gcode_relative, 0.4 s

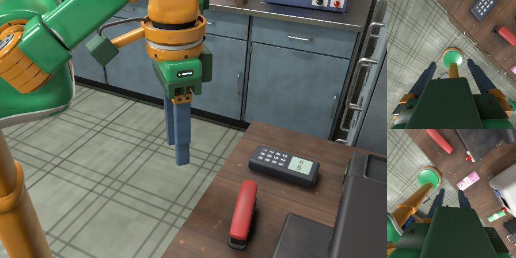R 263 -374 291, 0 0 -100, 0 -100 0, 34. L 390 -13 260, 0 0 -100, 0 -100 0, 80. Camera 170 -737 587, 25 77 -58, 95 -30 0

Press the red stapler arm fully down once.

T1 G91 G1 X70.1 Y43.6 Z-38.2 A0.1 B0.1 C0.0 S0.1
T2 G91 G1 X0.4 Y0.4 Z-0.1
